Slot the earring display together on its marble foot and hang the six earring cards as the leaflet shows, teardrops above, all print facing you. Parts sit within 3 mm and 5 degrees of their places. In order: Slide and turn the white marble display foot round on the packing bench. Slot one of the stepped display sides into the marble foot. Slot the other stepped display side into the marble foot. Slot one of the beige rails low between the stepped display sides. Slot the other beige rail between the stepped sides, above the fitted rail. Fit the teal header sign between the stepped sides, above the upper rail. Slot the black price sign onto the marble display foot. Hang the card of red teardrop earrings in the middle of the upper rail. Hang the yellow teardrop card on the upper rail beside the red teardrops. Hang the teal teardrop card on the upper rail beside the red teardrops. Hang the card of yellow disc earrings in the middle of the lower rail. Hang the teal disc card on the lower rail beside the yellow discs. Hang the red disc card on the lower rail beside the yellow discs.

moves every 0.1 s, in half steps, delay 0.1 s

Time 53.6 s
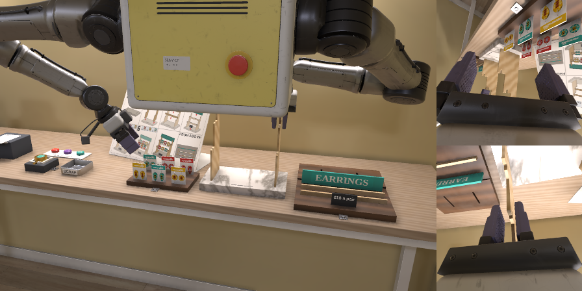C519 R548577522504598518402500521020e622537485 L436591515556582514477500597094e352504478

R538508473496468498503e539478463
R542522475494464498500
R540526477494462498500
R536530479494462498500
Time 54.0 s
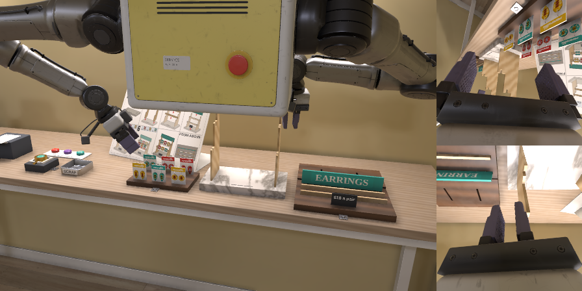C519 R556578517502599516400502501020e630533477 L436591515556582514477500597094e352504478

R534530481496462498500
R534532481496464498500
R533530483496464498500
R531530482496462498500
